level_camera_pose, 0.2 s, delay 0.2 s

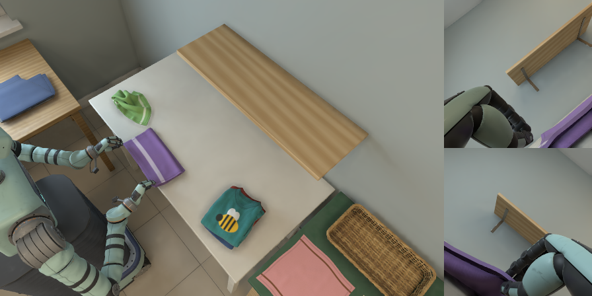R -298 1225 558, 55 49 68, 39 -87 31, 3, tips 13 23 104, 17 38 104, 3 38 106. L -465 1223 759, 77 48 42, -37 87 -31, 0, tips 12 -27 103, 16 -34 102, 4 -36 103. Base. Camera 1276, 0 86 51, 100 0 0
R425806389555549568539413531003t500500500i500500500m500500500 L384806440577548542463587469000t500500500i500500500m500500500 B500500500

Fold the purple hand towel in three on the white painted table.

R425809389555549568539413532000t500508498i500496499m500497498 L383809439577549541462587468017t501506501i501477504m500481502
